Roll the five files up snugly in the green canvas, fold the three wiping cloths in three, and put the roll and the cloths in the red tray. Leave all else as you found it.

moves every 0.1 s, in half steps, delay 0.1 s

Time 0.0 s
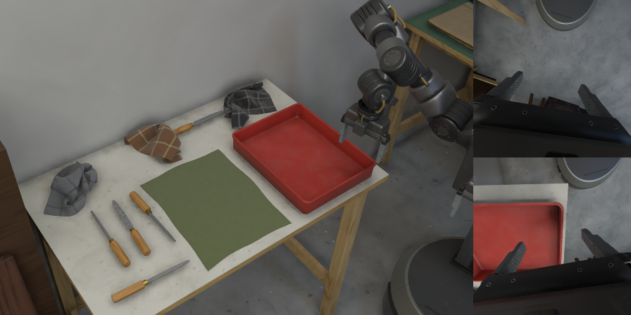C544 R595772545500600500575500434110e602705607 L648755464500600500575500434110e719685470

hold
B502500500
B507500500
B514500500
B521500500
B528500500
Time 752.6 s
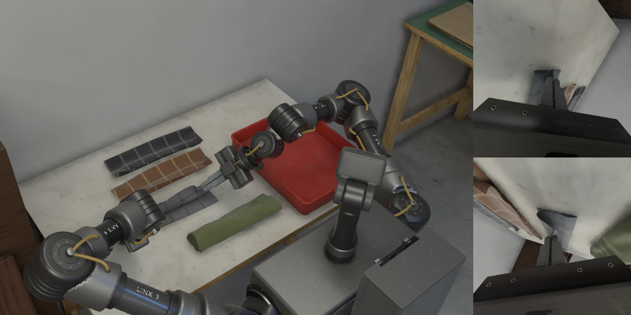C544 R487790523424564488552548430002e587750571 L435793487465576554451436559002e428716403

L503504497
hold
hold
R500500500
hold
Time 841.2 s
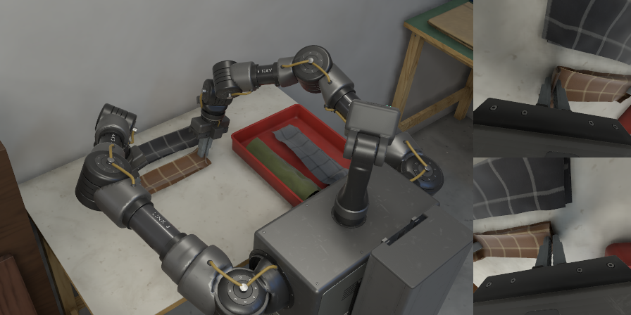C544 R485799565480597485576525560005e557713556 L440801531520597515578476558007e438720460

R502498502 L495492497
R500496502 L497484497
R502488502 L498476498
R502478502502502498506 L498474498
R502472502 L498472498
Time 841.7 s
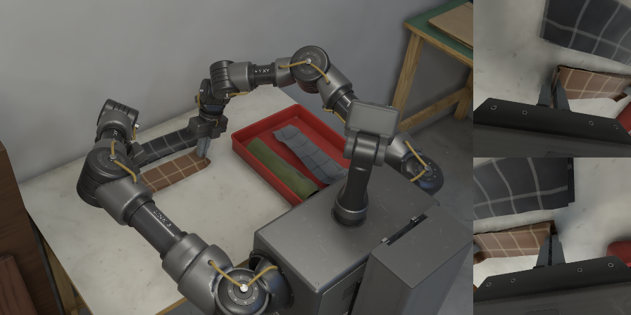C544 R484798564482597486577523559003e556712555 L441797531518597514578477559007e439718461

R503472503 L497472497
R503474503500500498500 L496474499
R503474503 L497476497
R502480502 L497482497
R502486500 L497486497
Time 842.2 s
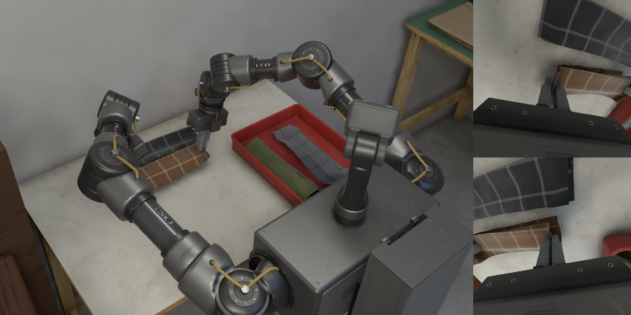C544 R484791564482597486577523559003e556708554 L441791532518597514578477559007e440714461

hold
R503496503
hold
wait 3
R502504500 L497504497
R502508500 L497510497
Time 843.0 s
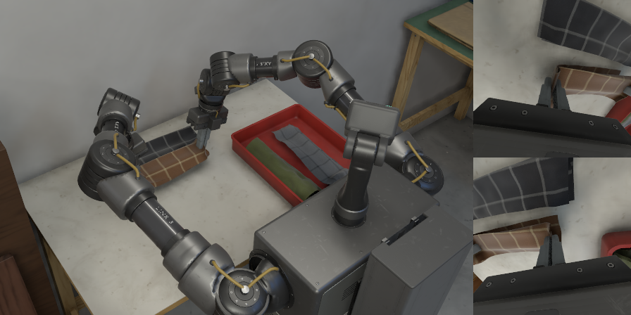C544 R484790564482597486577523559003e556707553 L441790532518597514578477559007e441713461

R502516500 L497518497
R502520502 L497522497
R502526502 L498526498
R500526502 L498528498
R500524500 L498528498
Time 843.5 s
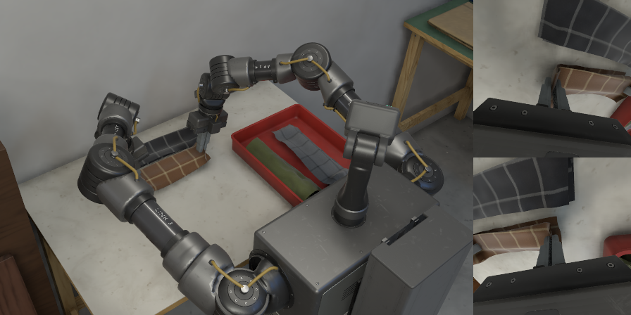C544 R484794564482597486577523559003e556709554 L441794532518597514578477559007e440716461

R502520500 L498524500
R502516500 L498518500
R502512500500500500514 L498512500
R500504500500500500509 L498506498
R498500498500500500513
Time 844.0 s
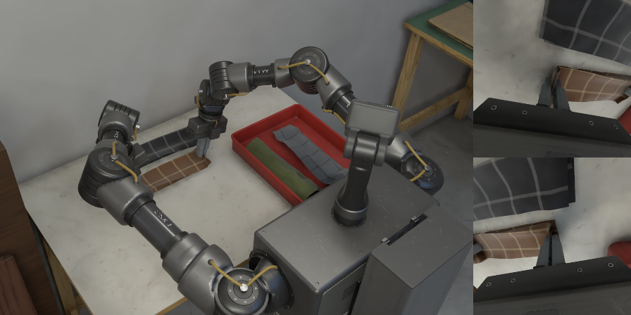C544 R483799564482597486577523559006e555713555 L441800532518597514577478559006e440719462

R495492497
R493486494500500500515
R493482494
R493482494502500498514
R493486494505500495500
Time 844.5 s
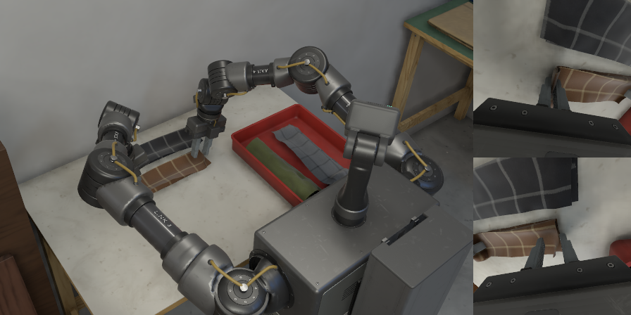C544 R482797563482597486577523559031e554712554 L441800531518598513577478559006e439719462

R493490494507500489512
R493494494509500486500 L500500500
R495494497514500483506
R496496499514500485500
R498498500509500488500
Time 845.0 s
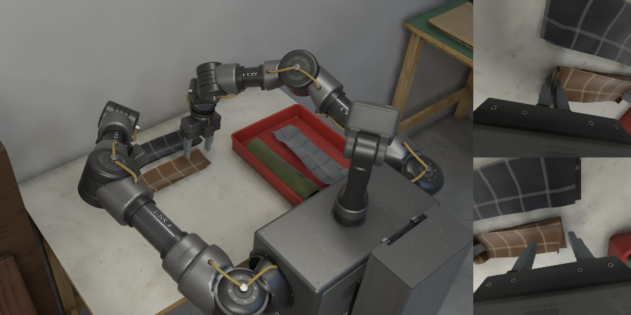C544 R481794562491599493579511560063e546709546 L441800532518598513577478559006e440719462

R500500500506500493500
hold
hold
hold
hold
hold
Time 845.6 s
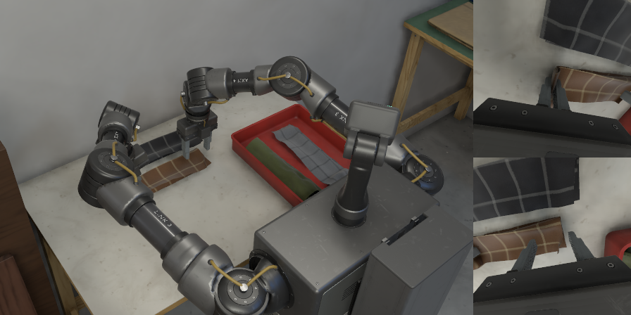C544 R480794562497600498579504561063e542709541 L441800532518598513577478559006e440719462

hold
R500500500
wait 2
R500506500
R502512500
R504520501
R502524500
R502524500
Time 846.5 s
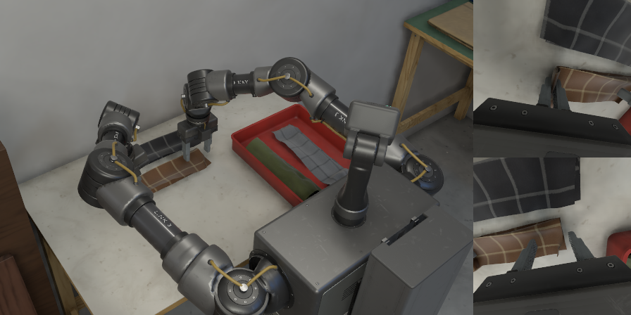C544 R481797562497600498579504561063e542711541 L441800532518598513577478559006e440719462

R500520500
R500514500e501518506
R500510500500500500496e501520506 L500500498
R498504500e500512502
R497502497498500500500 L500500500
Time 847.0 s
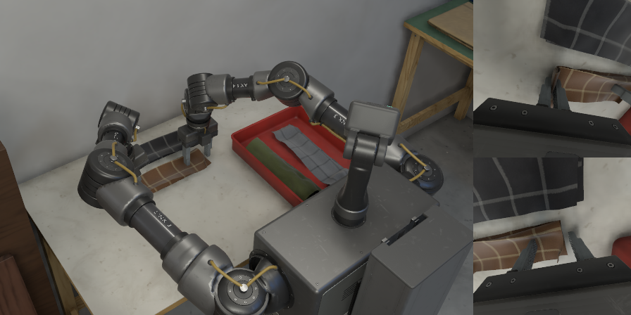C544 R481801563496600498579504561059e542715543 L441800531518598514577478559006e439719462

R495502495498500502496
hold
R497502495500500502496
R495504495
R493504494498500502496
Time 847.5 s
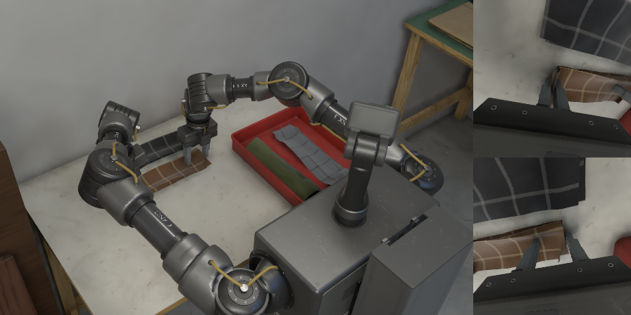C544 R480801562496600497579505560052e541715543 L441800531518598513578478559006e439720462

R493502494
R493504494498500502496
R493504494
R495504495500500502496
hold
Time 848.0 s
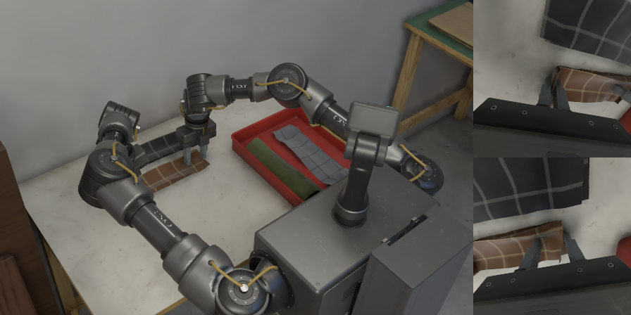C544 R479801561495600496580506560042e541716542 L441800531518598513578478559006e439720462

hold
hold
R495502497498500502496
hold
R495502497497500503496
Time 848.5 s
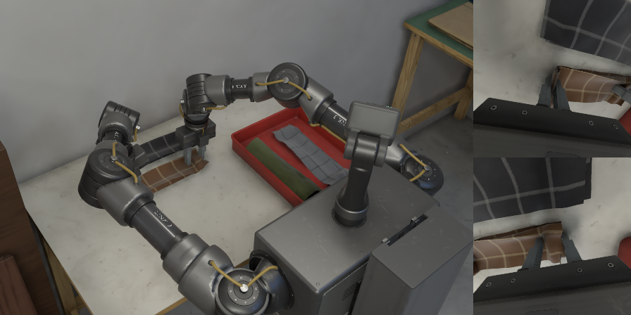C544 R479801561495600496579507560038e541716542 L441800531518598513577478559006e439720462

R495504495
R495504495497500503496
R493504494
R491504494497498503496
R491504494497498505500
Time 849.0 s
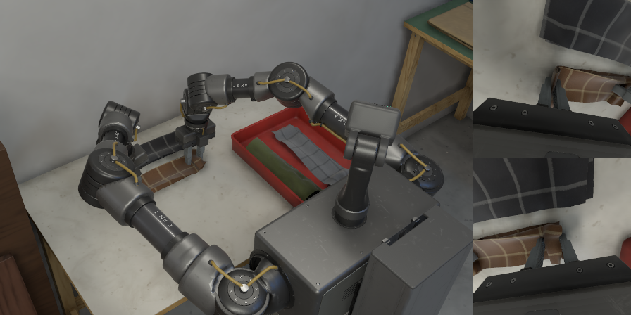C544 R478801560493600495579509560027e541716543 L441800531518598513578478559006e439720462

R491504494494500507496
R493504494494500507500
R493504494494500507496
R491504494494500509500
R491504494492500510496
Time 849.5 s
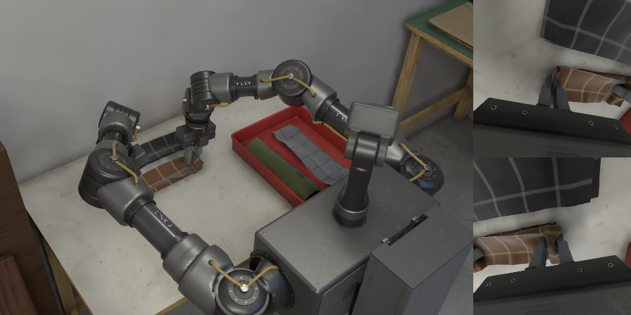C544 R477801560489599492579514560021e544716545 L441800531518598513578478559006e439720462

R491504494492500510500
R495504497494500507496
R495506497
R496506499500500502496
hold
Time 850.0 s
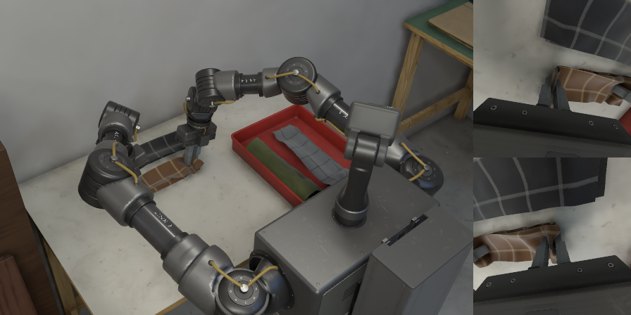C544 R476801559483598488578521559010e547717549 L441800531518598514577478559006e439720462

R498504500500500500497
hold
hold
hold
R498504500500500502497
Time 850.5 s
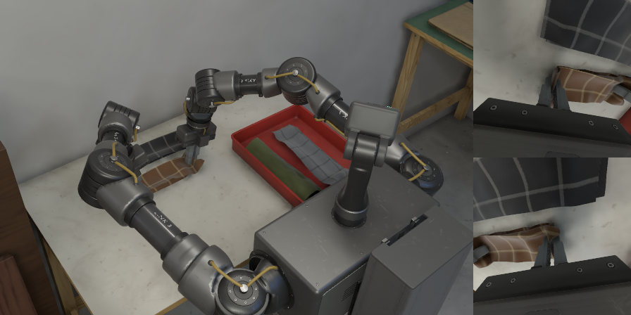C544 R476801559484598488578520559008e547717549 L441800531518598514577478559006e439720462

hold
hold
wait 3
R498498498 L498496500
R500492498 L500490500
R500484498 L500482498
